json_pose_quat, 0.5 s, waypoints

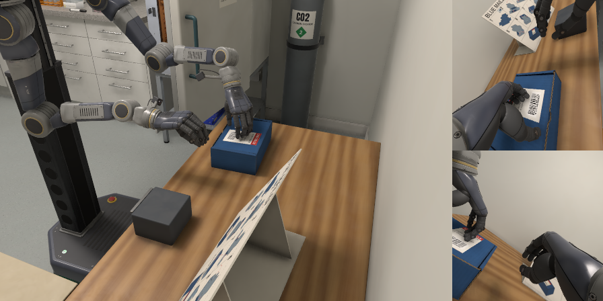R 597 -139 947, 69 2 -72, 72 2 69, 14, tips 15 32 124, 21 61 126, 4 62 125, -13 62 122, -28 64 110. L 639 46 892, -2 3 -100, -66 75 4, 67, tips 15 -6 124, 21 -88 125, 4 -88 125, -13 -89 121, -27 -88 109. Base. Camera 966 -958 1507, -28 78 -56, 94 33 -1
{"right": {"position": [0.597, -0.139, 0.947], "rotation": [0.261, 0.648, 0.664, 0.268], "gripper": 0.014, "thumb": [0.015, 0.032, 0.124], "index": [0.021, 0.061, 0.126], "middle": [0.004, 0.062, 0.125], "ring": [-0.013, 0.062, 0.122], "little": [-0.028, 0.064, 0.110]}, "left": {"position": [0.639, 0.046, 0.892], "rotation": [0.004, 0.353, -0.936, -0.019], "gripper": 0.067, "thumb": [0.015, -0.006, 0.124], "index": [0.021, -0.088, 0.125], "middle": [0.004, -0.088, 0.125], "ring": [-0.013, -0.089, 0.121], "little": [-0.027, -0.088, 0.109]}, "base": [0.000, 0.000, 0.000]}

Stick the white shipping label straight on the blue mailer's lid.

{"right": {"position": [0.603, -0.156, 0.950], "rotation": [0.249, 0.653, 0.668, 0.257], "index": [0.021, 0.062, 0.126], "middle": [0.004, 0.061, 0.125], "ring": [-0.013, 0.062, 0.121]}, "left": {"position": [0.618, 0.047, 0.906], "rotation": [0.008, 0.353, -0.935, -0.026], "index": [0.022, -0.087, 0.125], "little": [-0.027, -0.090, 0.109]}}
